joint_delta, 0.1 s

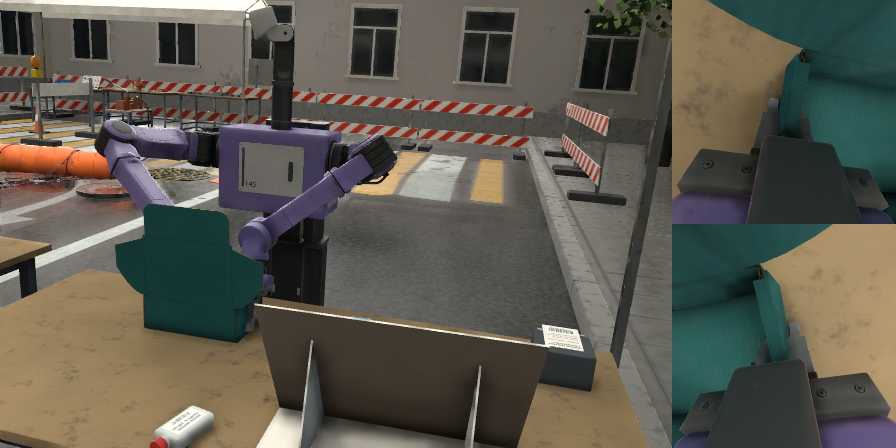R joints 102 30 53 101 -90 -60 94, 539 -122 801, 34 1 -94, 1 -100 -1, 14. L joints 106 23 48 100 -89 -56 99, 540 102 802, 35 0 -94, 2 -100 0, 15. Torso joints 715. Base. Camera 1731 595 1388, -94 -23 -25, -25 97 6

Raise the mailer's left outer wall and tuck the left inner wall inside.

R482492486497437518540498 L479490490490449521524497 T497 B500500500
